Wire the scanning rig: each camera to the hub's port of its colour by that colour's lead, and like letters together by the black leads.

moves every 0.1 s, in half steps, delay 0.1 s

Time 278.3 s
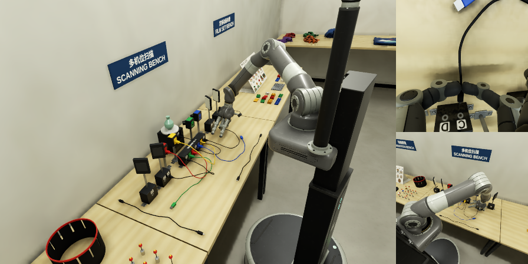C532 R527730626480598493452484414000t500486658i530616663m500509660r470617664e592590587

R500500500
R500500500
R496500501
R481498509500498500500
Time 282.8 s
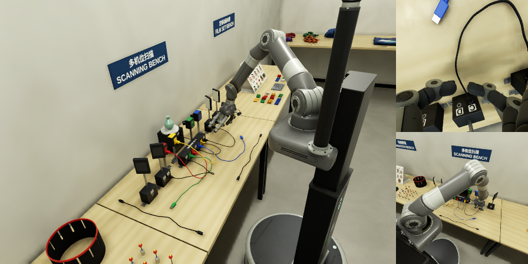C532 R531721623480598506422488438018t500478658i530624658m500519660r470624657e588574578

R567496449504550493500
R570498449502550493500
R563502453502542493500
R550506459500530494500
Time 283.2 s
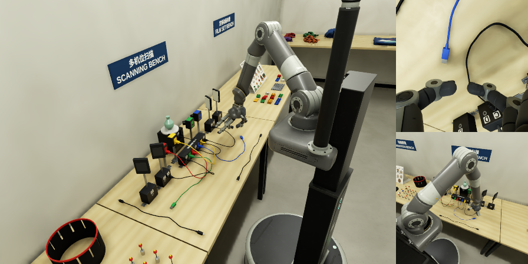C532 R546720611489598515404493474018t500478658i530624658m500519660r470624657e579563566

R534512471499516496500
R523516484
R510512493
R502504496
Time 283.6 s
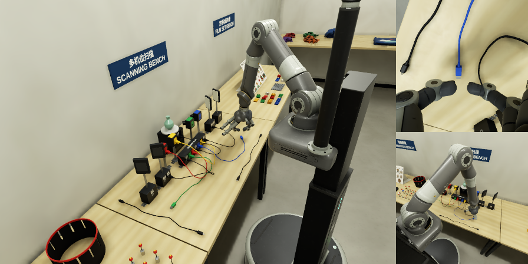C532 R555722605494598517401496488018t500478658i530624658m500519660r470624657e575562563

hold
R500500500
R500504500
R502520496
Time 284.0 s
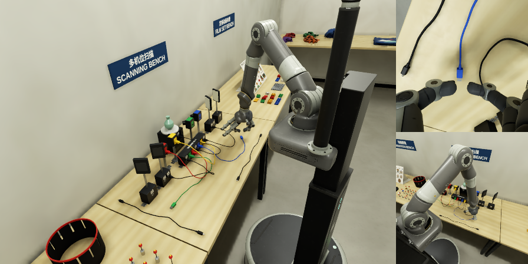C532 R555723604494598516401496488018t500478658i530624658m500519660r470624657e574562563

R502536490
R502546490
R503546492501502499500
R503538492
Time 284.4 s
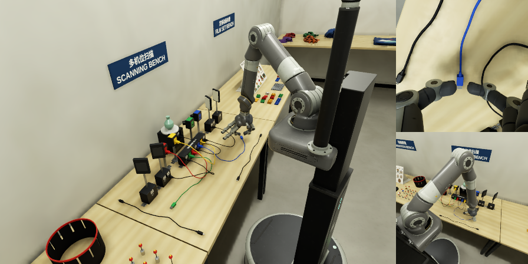C532 R556730603494598516401496488018t500478658i530624658m500519660r470624657e571567566

R502528496
R501522499
R500518500t500504500i500501499m500496500
R499510499t500505500m500495500
